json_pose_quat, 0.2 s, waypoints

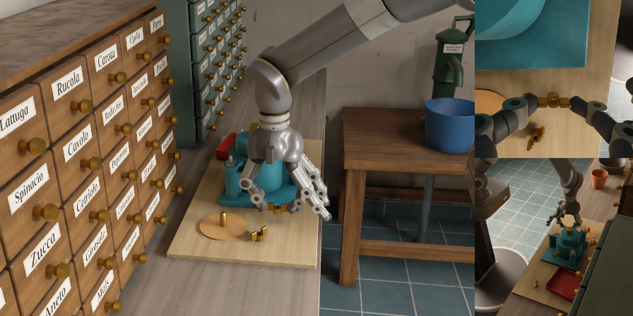R 548 88 896, -4 -1 -100, -100 -1 4, 37, tips 0 -31 176, 30 95 176, 0 29 178, -30 103 174. Camera 394 1028 1453, 22 -88 -43, -97 -24 -2
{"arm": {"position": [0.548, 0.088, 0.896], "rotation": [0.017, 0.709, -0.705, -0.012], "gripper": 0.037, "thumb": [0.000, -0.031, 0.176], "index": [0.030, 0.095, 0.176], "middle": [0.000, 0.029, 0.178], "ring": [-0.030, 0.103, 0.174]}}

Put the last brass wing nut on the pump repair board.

{"arm": {"position": [0.547, 0.089, 0.882], "rotation": [0.015, 0.706, -0.707, -0.016], "gripper": 0.022, "thumb": [0.000, -0.022, 0.173], "middle": [0.000, 0.015, 0.174], "ring": [-0.030, 0.108, 0.170]}}
